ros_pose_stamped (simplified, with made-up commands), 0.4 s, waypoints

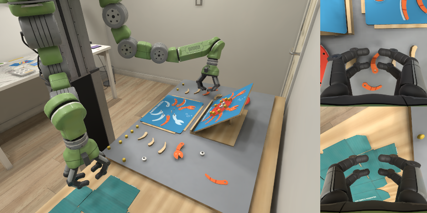R 419 -390 74, 0 0 -100, 36 93 0, 19, tips 18 -18 131, 18 18 131, -18 18 131, -18 -18 131. L 522 366 45, -2 -35 -94, -100 5 1, 17, tips 18 16 131, 18 -16 130, -18 -16 131, -18 16 131. Base. Camera 845 -610 580, -47 71 -53, 85 52 -6
right_pose: {position: {x: 0.4189, y: -0.3904, z: 0.0741}, orientation: {x: 0.182, y: 0.983, z: 0.000, w: 0.000}}
right_gripper: {position: 0.0190}
right_thumb: {thumb_x: 0.0184, thumb_y: -0.0175, thumb_z: 0.1308}
right_index: {index_x: 0.0184, index_y: 0.0175, index_z: 0.1306}
right_middle: {middle_x: -0.0184, middle_y: 0.0175, middle_z: 0.1306}
right_ring: {ring_x: -0.0184, ring_y: -0.0175, ring_z: 0.1306}
left_pose: {position: {x: 0.5219, y: 0.3660, z: 0.0448}, orientation: {x: 0.680, y: -0.711, z: 0.122, w: 0.131}}
left_gripper: {position: 0.0170}
left_thumb: {thumb_x: 0.0184, thumb_y: 0.0165, thumb_z: 0.1306}
left_index: {index_x: 0.0184, index_y: -0.0165, index_z: 0.1305}
left_middle: {middle_x: -0.0184, middle_y: -0.0159, middle_z: 0.1308}
left_ring: {ring_x: -0.0184, ring_y: 0.0161, ring_z: 0.1308}
base: {forward: 0.0000, left: 0.0000, turn_left: 0.000}

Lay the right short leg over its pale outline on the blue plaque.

right_pose: {position: {x: 0.4191, y: -0.3906, z: 0.0740}, orientation: {x: 0.182, y: 0.983, z: 0.000, w: 0.000}}
right_gripper: {position: 0.0189}
right_thumb: {thumb_x: 0.0184, thumb_y: -0.0174, thumb_z: 0.1302}
right_index: {index_x: 0.0184, index_y: 0.0178, index_z: 0.1308}
right_middle: {middle_x: -0.0184, middle_y: 0.0178, middle_z: 0.1308}
right_ring: {ring_x: -0.0184, ring_y: -0.0178, ring_z: 0.1308}
left_pose: {position: {x: 0.5230, y: 0.3669, z: 0.0222}, orientation: {x: 0.678, y: -0.714, z: 0.117, w: 0.127}}
left_gripper: {position: 0.0168}
left_thumb: {thumb_x: 0.0184, thumb_y: 0.0171, thumb_z: 0.1301}
left_index: {index_x: 0.0184, index_y: -0.0163, index_z: 0.1304}
left_middle: {middle_x: -0.0184, middle_y: -0.0158, middle_z: 0.1309}
left_ring: {ring_x: -0.0184, ring_y: 0.0159, ring_z: 0.1308}
base: {forward: -0.0002, left: 0.0000, turn_left: 0.000}
